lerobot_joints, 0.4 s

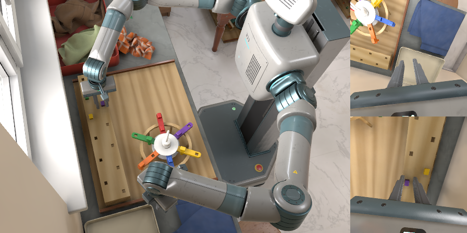R joints 94 19 -107 76 -83 75 -34, 703 -98 113, 1 0 -100, 100 0 1, 28. L joints 123 54 -121 94 108 -85 60, 611 405 290, 0 0 -100, -43 90 0, 28. Torso joints 654. Base. Camera 717 677 1465, -20 -42 -89, -95 29 7
{"right_j1.pos": 94.1, "right_j2.pos": 19.2, "right_j3.pos": -107.1, "right_j4.pos": 76.2, "right_j5.pos": -82.7, "right_j6.pos": 75.1, "right_j7.pos": -34.3, "right_grip.pos": 22, "left_j1.pos": 122.8, "left_j2.pos": 54.0, "left_j3.pos": -121.1, "left_j4.pos": 94.4, "left_j5.pos": 108.1, "left_j6.pos": -84.9, "left_j7.pos": 60.2, "left_grip.pos": 22, "t1.pos": 654.3, "forward.pos": 0.0, "left.pos": 0.0, "turn_left.pos": 0.0}

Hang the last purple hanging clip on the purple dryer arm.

{"right_j1.pos": 92.2, "right_j2.pos": 21.1, "right_j3.pos": -107.8, "right_j4.pos": 76.8, "right_j5.pos": -84.2, "right_j6.pos": 73.6, "right_j7.pos": -35.6, "right_grip.pos": 22, "left_j1.pos": 122.8, "left_j2.pos": 54.0, "left_j3.pos": -121.1, "left_j4.pos": 94.5, "left_j5.pos": 108.1, "left_j6.pos": -84.9, "left_j7.pos": 60.2, "left_grip.pos": 22, "t1.pos": 654.4, "forward.pos": 0.0, "left.pos": 0.0, "turn_left.pos": 0.0}
